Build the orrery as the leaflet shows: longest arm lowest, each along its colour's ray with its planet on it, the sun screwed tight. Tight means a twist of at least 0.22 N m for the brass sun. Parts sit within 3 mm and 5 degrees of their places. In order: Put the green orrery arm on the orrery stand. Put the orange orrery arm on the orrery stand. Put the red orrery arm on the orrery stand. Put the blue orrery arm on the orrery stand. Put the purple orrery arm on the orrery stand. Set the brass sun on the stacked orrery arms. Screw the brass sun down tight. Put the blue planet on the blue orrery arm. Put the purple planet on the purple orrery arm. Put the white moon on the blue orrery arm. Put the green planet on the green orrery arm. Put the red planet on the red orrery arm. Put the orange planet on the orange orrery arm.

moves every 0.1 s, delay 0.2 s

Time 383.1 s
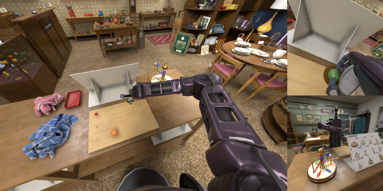C547 R486619353474597498491500600014t514522590i514559591m505537556r492535550l482534546e561560315 E490547

R551488520500512500500e534489486
R552488520500512500500
R551488519500512499500
R551487520500512499500
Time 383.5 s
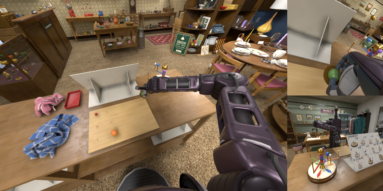C547 R507614362474596502508500600014t514522590i514559591m505537556r492535550l482534546e575556309 E490547

R551487520500513499500
R551487520500513500500
R551487520500512500500
R550487519500512500500
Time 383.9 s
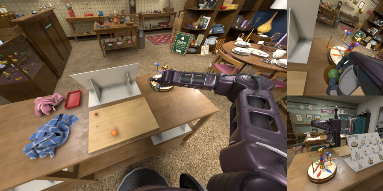C547 R526610370475597506524500597014t514522590i514559591m505537556r492535550l482534546e585554303 E490547

R551487519500512499500e511490489
R551487520501512499500e509491492
R551487520501512499500e507492493
R551488520500512500500
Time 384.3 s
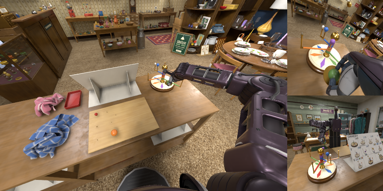C547 R551604380476597511542500591014t514522590i514559591m505537556r492535550l482534546e590551299 E490547

R550486520500512500500
R548487519500512500500
R543489516501511499500
R535492513501509499500
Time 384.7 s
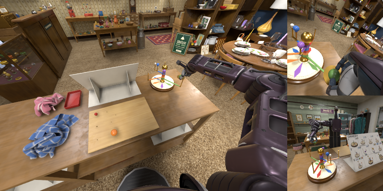C547 R569599387478596514555501584014t514522590i514559591m505537556r492535550l482534546e590550298 E490547

R523498509500506499500t501502500i501497499
R512504505500503499500t501503500i501496499
R505505501t500502500i500497499
hold
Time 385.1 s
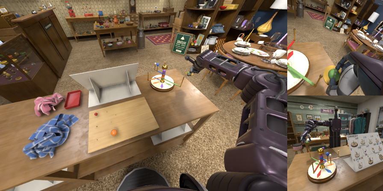C547 R580599392480597516562500578014t515522590i514558591m505537556r492535550l482534546e589551299 E490547

Rm500499501
hold
hold
hold
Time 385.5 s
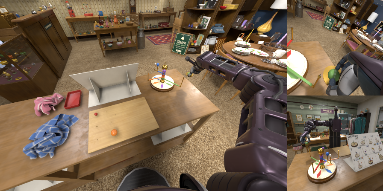C547 R581599392480597516562500578013t514522591i514558591m505536557r492535550l482534546e589551299 E490547

R498498499
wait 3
R492500504500501500500
R485502510
R484504510
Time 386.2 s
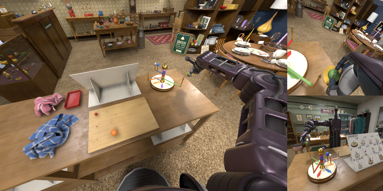C547 R580599392480597516563500578013t514522591i514558591m505536557r492535550l482534546e588551300 E490547

R489506507
R495504502501500500500
R498501499
R499500498
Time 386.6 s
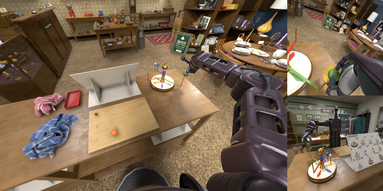C547 R575602396480597516563500578013t514522591i514558591m505536557r492535550l482534546e584552304 E490547

R499502499
R499503499
R499503499
hold
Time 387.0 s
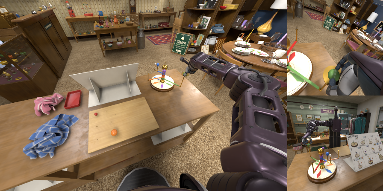C547 R575602396480597517563500578013t514522591i514558591m505536557r492535550l482534546e583553304 E490547

hold
hold
R499501499
R499503499
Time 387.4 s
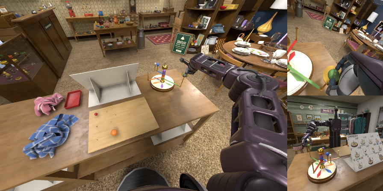C547 R575603396480597517563500578013t514522591i514558591m505536557r492535550l482534546e583553304 E490547

hold
Rt501502499i500499500
Rt500501500
Rt500499500i500501500
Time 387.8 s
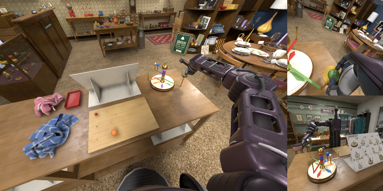C547 R575604396480597517563500578013t514522591i514558591m505536557r492535550l482534546e583554304 E490547

Rt499496500i499503500
Rt499494501i499505500
Rm500500502r500500502l500500501
Rt500497500m500500504r500499503
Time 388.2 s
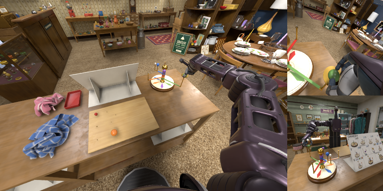C547 R575604396480597517563499578016t514520591i514560591m505536557r492535550l482534546e583553304 E490547

Rt500498499i500501500m500500504r500498503l500500501
R500498498m500500503r500499503l500500501
R502494496l500500501
R506489493l500500501e507491494
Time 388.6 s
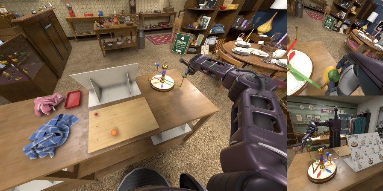C547 R575604396480597517563499578022t514516591i513563592m505536561r492533553l482534547e583553304 E490547

R511486489r500500501l500500501
R514485486l500500501
R513489488l500500501
R508493491l500500501
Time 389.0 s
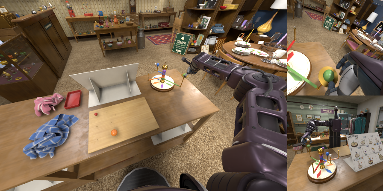C547 R579600393480597517563499578022t514515590i514563592m505536562r492533555l482534548e588550300 E490547

R503496495l500499502
hold
hold
hold
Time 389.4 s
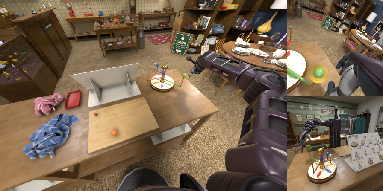C547 R582598390480597517563499578022t514515590i514563592m505536562r492533555l482533550e590550298 E490547

R499499499t500499503i500503504m500500504
Rt500492510i501511511m499502518
Rt501483513i503520512m499519535
Rt500478510i504520508m500547538
Rt500482504i504511503m501546525
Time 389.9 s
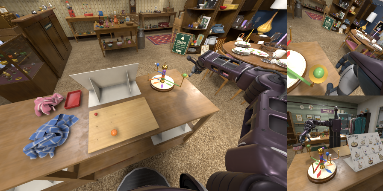C547 R582598390480597517563500578046t514503602i515580604m504544590r492533555l482533550e590550298 E490547

Rt498491499i504502500m501532508
Rt499497499i503502500m501516500
hold
R498498499t500506501i501496500m500495499
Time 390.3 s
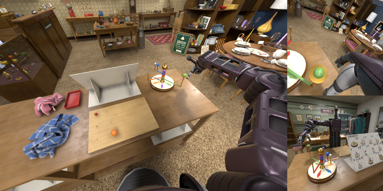C547 R582598390480597517563500578081t513490603i520588605m505587606r492533555l482533550e590550298 E490547

R492495497500499501500t500513501i500485501m500489499
R483493493501498502500t500515501i500486501m500489500
R468497488502496503500t500512500i500488500m500488500
R454503483502494504500t499511500i500488500m500488500
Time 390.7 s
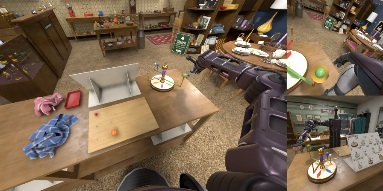C547 R577596389478596517562500579060t513503605i520575605m505578605r492533555l482533550e591549297 E490547

R444508480502493504500t499512500i500489500m500488500
R439509479503492505500t500503500i500499500m500499500e500502500
R437509478503492506500t501507499i500498499m500498499r500501499l501500498e497501503
R437509478503492506500t501500500i500499500m500498500r500501500l501500500
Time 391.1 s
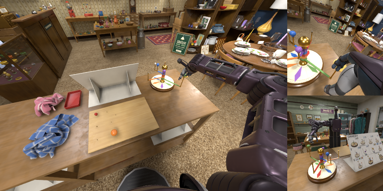C547 R554599381470594519553500585041t512513605i520566605m505568605r492533555l482533550e592550296 E490547

R438510478502492505500t500503500i500496500m500496500l500500499
R439510478502492505500m500496500r500500501l500500501
R438510478502492506500t500504500m500499500e484507514
R438509479502492506500t500508499i500497500m500497500r500500498l500500498e480506516
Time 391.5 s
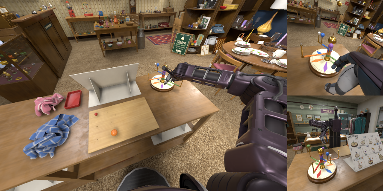C547 R531603374463591518545500589035t513516605i520563605m505564605r492534555l482533550e588553300 E490547

R438509479502491506500t500502500i500499500m500499500r499500500l501500500
R439509479502492506500t500498500m500499500l500500501
R439509479502492506500i500501500r500500501l500500501e472513516
R438510478502492506500e466511517
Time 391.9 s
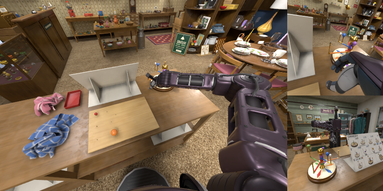C547 R506606365453587516534501594029t513519604i520561605m505562605r491534555l482533550e579556307 E490547

R437510478502492506500
R438510478502492506500
R439509479502492506500e461517511
R439509479501492506500e458516509
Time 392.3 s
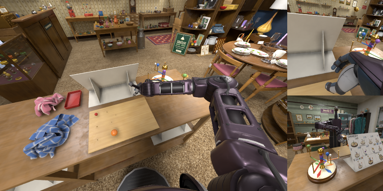C547 R480611356445582512523501597032t513517604i520562605m505562605r492534555l482533550e564563314 E490547

R438509479501492506500e456515507
R440510479501492506500e456518503
R442513480502492505500e457521499
R446517481502493505500e457521496
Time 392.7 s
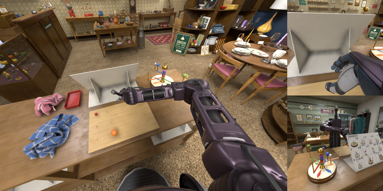C547 R455615348437577507511501599032t513517604i520562605m505562605r492534555l482533550e546569316 E490547

R453524484501495505500e462525492
R460531486500495504500e467526489
R466533488500496504500e471526487
R471532489501496503500e474523486
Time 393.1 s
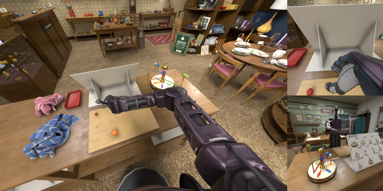C547 R435625341432573502503500600032t513517604i520562605m505562605r492534555l482533550e530579314 E490547

R479524493501497502500
R487515496
R495507498500500501500
R499502499
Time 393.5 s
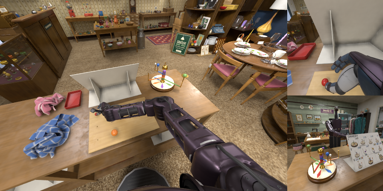C547 R425635338430571499498500600032t513517604i520562605m505562605r492534555l482533550e521587309 E490547

hold
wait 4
R501500500
hold
hold
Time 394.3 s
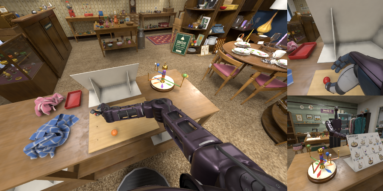C547 R424636338429570499498500600032t513517604i520562605m505562605r492534555l482533550e521587308 E490547

hold
R494504497
R488508496
R487509496e488511491
